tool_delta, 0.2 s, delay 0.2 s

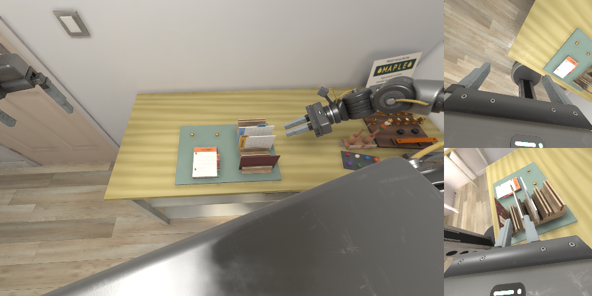R 238 481 385, -81 58 0, 9 13 99, 25. L -424 293 281, 0 100 0, 94 0 34, 110. Base. Head -20 57. Camera 1454, 0 84 54, 100 0 0

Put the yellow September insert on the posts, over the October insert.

R487508517503487479500 L500500500 B500500500
